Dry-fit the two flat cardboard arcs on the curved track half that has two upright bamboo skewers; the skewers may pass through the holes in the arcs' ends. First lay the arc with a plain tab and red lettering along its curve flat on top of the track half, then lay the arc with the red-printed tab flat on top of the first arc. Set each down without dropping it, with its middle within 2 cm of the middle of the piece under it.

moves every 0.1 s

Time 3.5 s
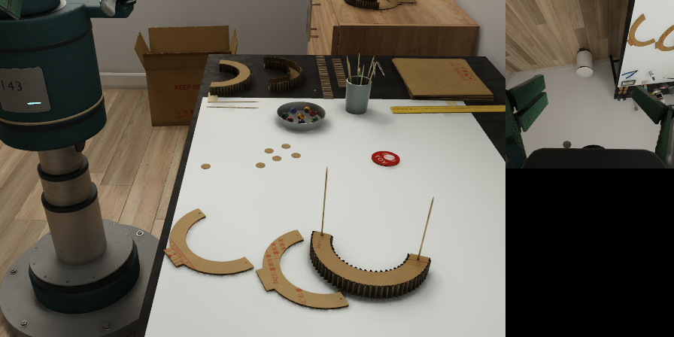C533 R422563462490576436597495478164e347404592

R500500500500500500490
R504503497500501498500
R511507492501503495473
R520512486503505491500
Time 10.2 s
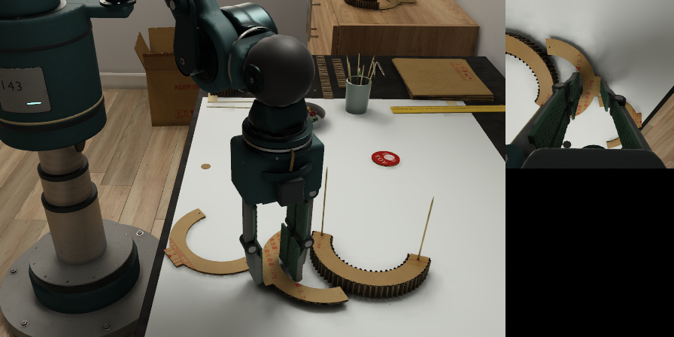C533 R507637401500600500406500465043e434458490

R503471498500491500500
R506470497500487500500
R509472495499484500500
R513478492499483499500
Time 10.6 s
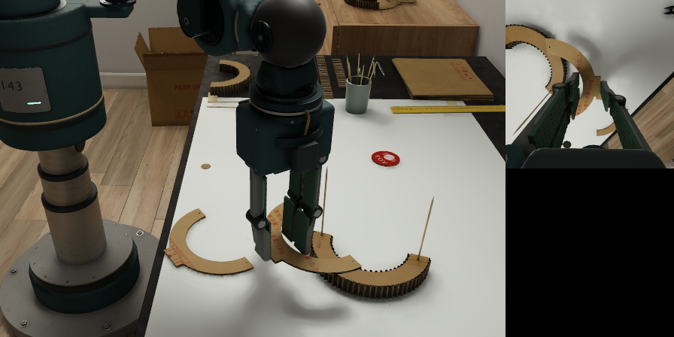C533 R509623400499600500415499448043e431453494

R517484490500483499500
R519493488500484500500
R521499487499484499500
R522505487499483499500
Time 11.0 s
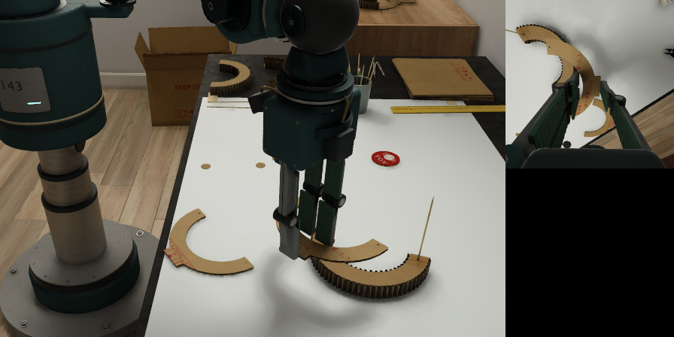C533 R517619395499600501429500430043e434456493

R522508488499483499500
R523511488499484499500
R524513489499484499500
R525517494499486499500
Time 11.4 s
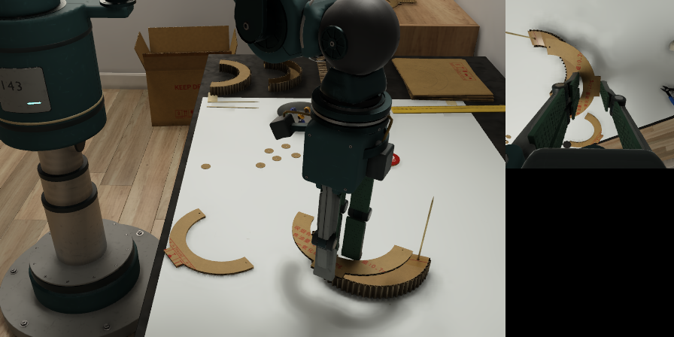C533 R527623390499600501449500414043e440465489

R523518499499489499500
R516516504
R508513507
R503507506500500499500
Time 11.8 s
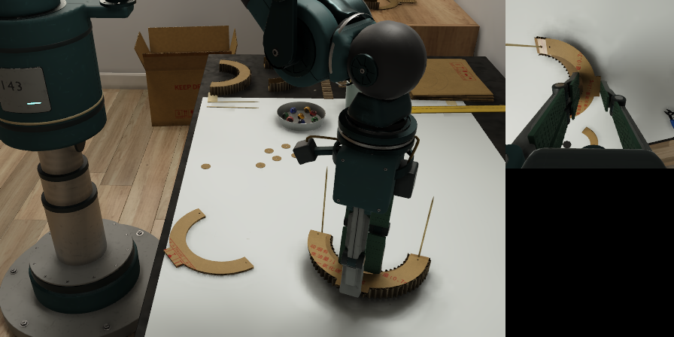C533 R535631390500600500461500408043e445471488

hold
hold
hold
R501501502
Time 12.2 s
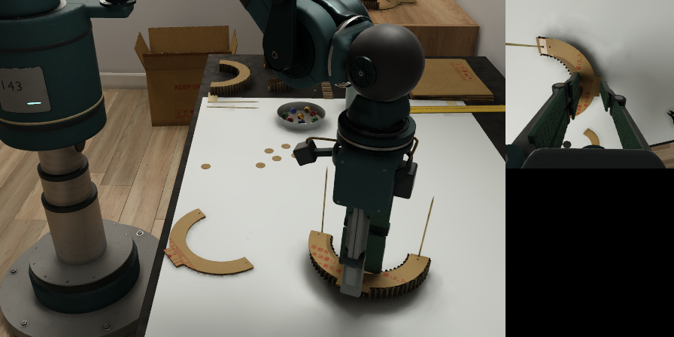C533 R536631391500600500461500408043e445471488

R503503504
R503504505500499500500
R502504504
R502504503
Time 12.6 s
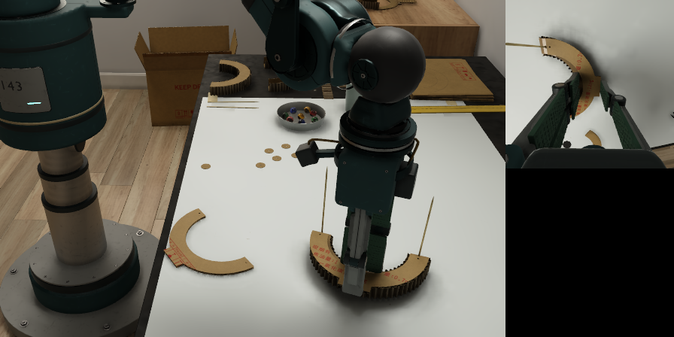C533 R537633393500600500462500408043e446472488

R502505502
R501504501
R500502500
R500501500
